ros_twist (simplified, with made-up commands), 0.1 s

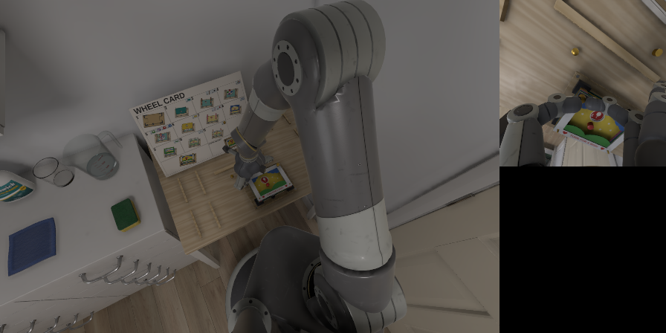R 354 313 47, 1 1 -100, 97 -23 1, 4, tips 0 -13 152, 30 119 162, 0 14 156, -30 118 162. Base. Head 20 62. Camera -3 176 860, 44 16 -88, 35 -94 0

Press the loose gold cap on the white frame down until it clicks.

twist: {linear: {x: 0.001, y: -0.002, z: 0.112}, angular: {x: 0.00, y: 0.00, z: 0.00}}
gripper: {position: 0.000}
thumb: {thumb_x: 0.000, thumb_y: -0.012, thumb_z: 0.000}
index: {index_x: 0.000, index_y: 0.014, index_z: -0.015}
middle: {middle_x: 0.000, middle_y: 0.019, middle_z: 0.005}
ring: {ring_x: 0.000, ring_y: 0.020, ring_z: -0.012}
cmd_vel: {linear: {x: 0.000, y: 0.000}, angular: {z: 0.00}}
head: {pan: 0.00, tilt: 0.00}
